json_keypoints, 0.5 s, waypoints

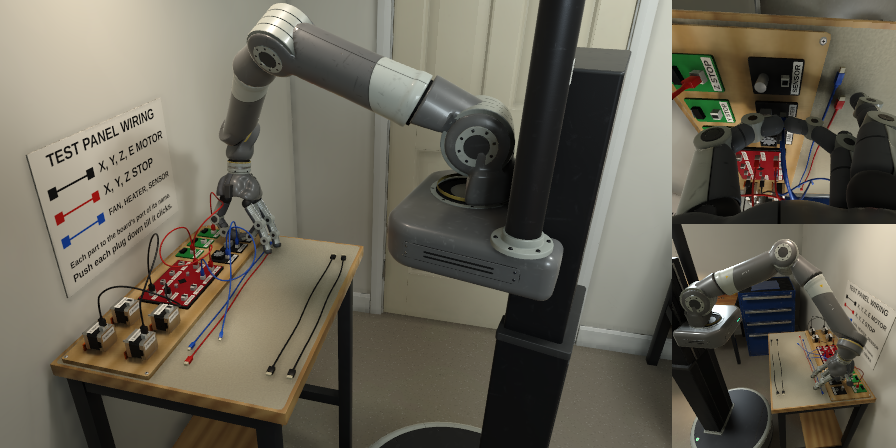R 658 -45 35, -5 22 -97, -98 -22 0, 0, tips 0 -13 158, 30 95 177, 0 10 161, -30 95 176. Base. Camera -155 898 694, 43 -78 -45, -88 -48 -1
{"arm": {"points": [663.3, -71.5, 152.0, 667.3, -42.7, 35.2, 647.8, -47.0, 35.1], "thumb": [0.0, -13.0, 157.9], "index": [30.3, 94.5, 176.5], "middle": [0.0, 10.2, 160.5], "ring": [-30.3, 94.5, 176.2]}, "base": [0.0, 0.0, 0.000]}

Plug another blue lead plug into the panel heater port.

{"arm": {"points": [663.0, -70.7, 154.1, 666.5, -42.0, 37.2, 647.0, -46.4, 37.2], "thumb": [0.0, 4.9, 146.1], "index": [30.3, 93.6, 176.5], "middle": [0.0, -18.2, 139.9], "ring": [-30.3, 94.4, 176.2]}}
